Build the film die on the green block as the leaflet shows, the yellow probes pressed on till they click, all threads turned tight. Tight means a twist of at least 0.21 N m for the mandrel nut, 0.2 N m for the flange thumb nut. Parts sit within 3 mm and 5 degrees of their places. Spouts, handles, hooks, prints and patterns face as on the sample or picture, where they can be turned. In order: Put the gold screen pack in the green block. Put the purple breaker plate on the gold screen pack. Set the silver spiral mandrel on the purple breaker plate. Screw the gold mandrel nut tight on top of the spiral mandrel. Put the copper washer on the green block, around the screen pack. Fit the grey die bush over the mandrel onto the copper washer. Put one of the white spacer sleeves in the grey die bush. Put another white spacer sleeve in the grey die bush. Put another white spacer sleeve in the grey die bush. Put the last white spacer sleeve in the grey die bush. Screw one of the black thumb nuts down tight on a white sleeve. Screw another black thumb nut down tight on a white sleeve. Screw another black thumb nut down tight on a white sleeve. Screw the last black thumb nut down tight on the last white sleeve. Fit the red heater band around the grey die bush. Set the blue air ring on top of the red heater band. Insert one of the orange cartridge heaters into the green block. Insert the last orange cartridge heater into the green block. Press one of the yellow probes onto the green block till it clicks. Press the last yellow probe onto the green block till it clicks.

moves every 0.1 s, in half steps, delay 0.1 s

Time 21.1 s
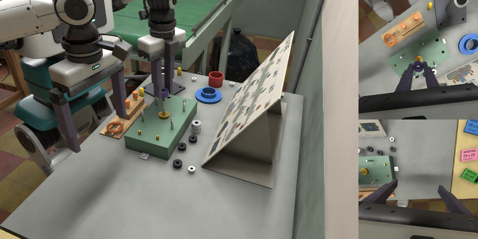C538 R457601369500600500445500417128e385548349 L489612425500600500571500570031e508539497

L500506500
L500508500
L500510500
L500514500
L500516500
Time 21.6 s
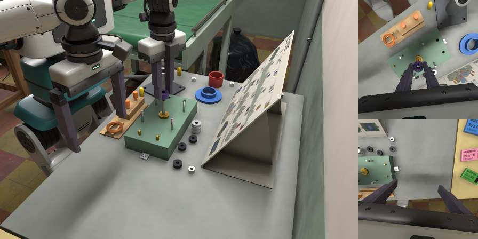C538 R457601369500600500445500417128e385548349 L489614425500600500571500570031e509540497

L502516501
L502514501
L500510500
hold
hold
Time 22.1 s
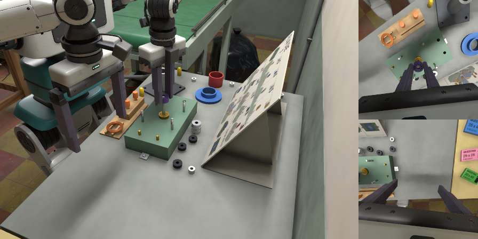C538 R457601369500600500445500417128e385548349 L490617425500600500571500570031e509541497

L497504501
L497502501
hold
L500500500
hold
L501502498
hold
